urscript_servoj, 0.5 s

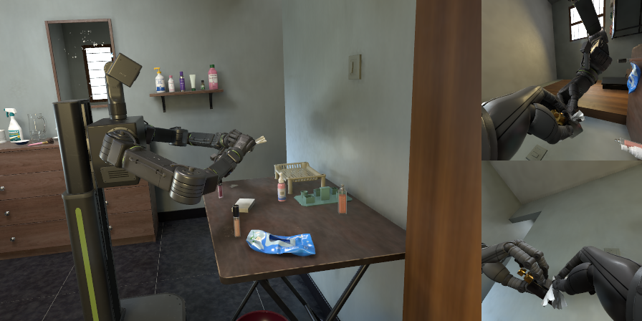R joints 67 46 -81 114 -64 -29 151, 546 5 990, 51 82 -28, 40 6 91, 0, tips 13 34 105, 14 45 106, 5 36 58, -8 35 51, -18 34 46. L joints 66 55 -74 111 20 18 14, 529 38 980, 69 -67 -28, 35 64 -68, 14, tips 13 -24 104, 20 -50 106, 5 -50 106, -9 -36 47, -18 -35 43. Torso joints 591. Base. Camera 297 -1436 1252, 14 97 -22, 99 -16 -6
servoj([1.1627, 0.7961, -1.4201, 1.9945, -1.1136, -0.5037, 2.6284]) # right
rq_move(255) # right
set_thumb([0.013, 0.034, 0.105]) # right
set_index([0.014, 0.045, 0.106]) # right
set_middle([0.005, 0.036, 0.058]) # right
set_ring([-0.008, 0.035, 0.051]) # right
set_little([-0.018, 0.034, 0.046]) # right
servoj([1.1497, 0.9532, -1.2986, 1.9438, 0.3408, 0.3147, 0.2477]) # left
rq_move(211) # left
set_thumb([0.013, -0.024, 0.104]) # left
set_index([0.020, -0.050, 0.106]) # left
set_middle([0.005, -0.050, 0.106]) # left
set_ring([-0.009, -0.036, 0.047]) # left
set_little([-0.018, -0.035, 0.043]) # left
set_torso([0.591])
set_base([0.000, 0.000, 0.0000])

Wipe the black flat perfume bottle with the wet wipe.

servoj([1.1550, 0.7941, -1.4142, 2.0026, -1.1006, -0.5049, 2.6079]) # right
set_thumb([0.013, 0.041, 0.103]) # right
set_index([0.015, 0.037, 0.104]) # right
servoj([1.1490, 0.9523, -1.2976, 1.9441, 0.3409, 0.3153, 0.2470]) # left
rq_move(255) # left
set_thumb([0.014, -0.042, 0.098]) # left
set_index([0.018, -0.042, 0.103]) # left
set_middle([0.005, -0.041, 0.101]) # left
set_little([-0.018, -0.034, 0.044]) # left
set_base([0.000, 0.000, -0.0001])
